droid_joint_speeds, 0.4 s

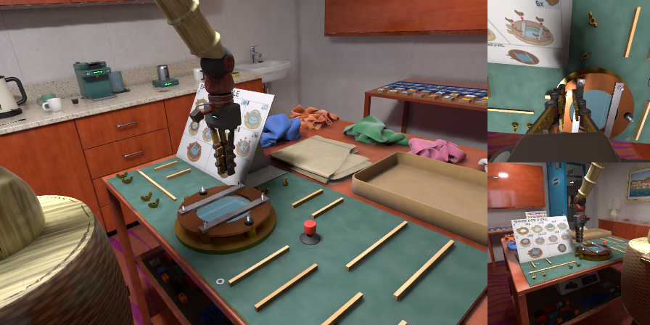R joints -12 13 42 89 1 36 4, 556 118 117, -1 1 -100, 13 -99 -1, 14. Torso joints 258. Base. Camera 109 -586 487, 53 75 -40, 79 -61 -8

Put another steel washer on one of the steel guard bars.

[0.12, 0.06, 0.02, -0.03, -0.01, -0.05, 0.13, 0.91, 0.000, 0.000, 0.000, 0.000]
